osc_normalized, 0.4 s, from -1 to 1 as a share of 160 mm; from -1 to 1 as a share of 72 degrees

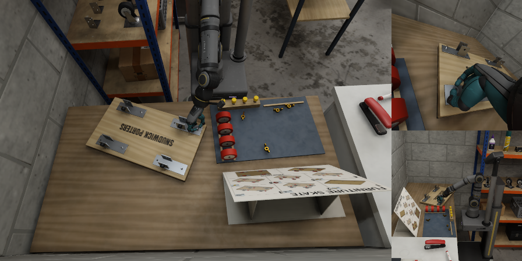R 422 -66 47, 22 15 -96, 56 -83 0, 4, tips 15 26 91, 15 49 91, 5 37 56. Base. Camera 842 -33 890, -44 -4 -90, 1 100 -5

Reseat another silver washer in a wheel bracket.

[-0.011, 0.003, -0.025, -0.001, -0.002, 0.002, 1.00, 0.000, 0.000, 0.000, 0.000, 0.000, 0.000, 0.000, 0.000, 0.000, 0.000, 0.000, 0.000]
